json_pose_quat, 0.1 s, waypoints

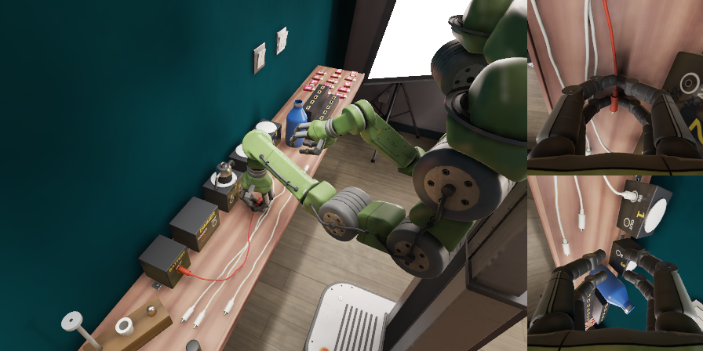R 444 -192 148, 67 -20 -71, 74 22 64, 25, tips 18 -21 147, 18 20 147, -18 21 147, -18 -21 147. L 506 14 12, 1 0 -100, 100 10 0, 0, tips 19 6 142, 18 -4 142, -18 -12 144, -18 11 144. Base. Camera 214 621 766, 30 -67 -68, -91 -42 2
{"right": {"position": [0.444, -0.192, 0.148], "rotation": [0.348, 0.603, 0.701, 0.154], "gripper": 0.025, "thumb": [0.018, -0.021, 0.147], "index": [0.018, 0.020, 0.147], "middle": [-0.018, 0.021, 0.147], "ring": [-0.018, -0.021, 0.147]}, "left": {"position": [0.506, 0.014, 0.012], "rotation": [0.002, 0.672, 0.740, 0.001], "gripper": 0.000, "thumb": [0.019, 0.006, 0.142], "index": [0.018, -0.004, 0.142], "middle": [-0.018, -0.012, 0.144], "ring": [-0.018, 0.011, 0.144]}, "base": [0.000, 0.000, 0.000]}

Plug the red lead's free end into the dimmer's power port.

{"right": {"position": [0.445, -0.192, 0.148], "rotation": [0.346, 0.602, 0.703, 0.153], "gripper": 0.026, "middle": [-0.018, 0.020, 0.147], "ring": [-0.018, -0.020, 0.147]}, "left": {"position": [0.479, 0.026, 0.075], "rotation": [0.002, 0.639, 0.769, 0.001], "thumb": [0.019, -0.011, 0.132], "index": [0.018, 0.020, 0.126], "middle": [-0.018, 0.023, 0.124], "ring": [-0.018, -0.023, 0.124]}}
